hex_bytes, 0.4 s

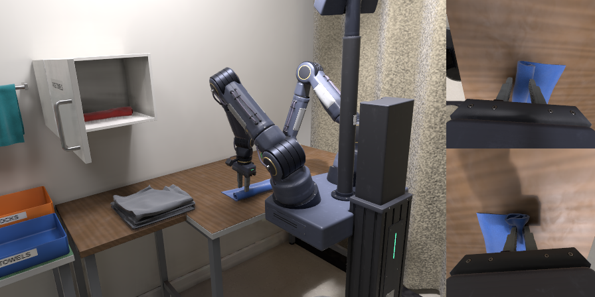R 243 641 1537, -12 98 16, 56 20 -80, 15. L 57 602 1416, -6 99 9, -58 -10 81, 35. Base. Camera 665, -2 28 96, 100 6 0

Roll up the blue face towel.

800800800800800800E3C7F78099157747F389EB48800800800
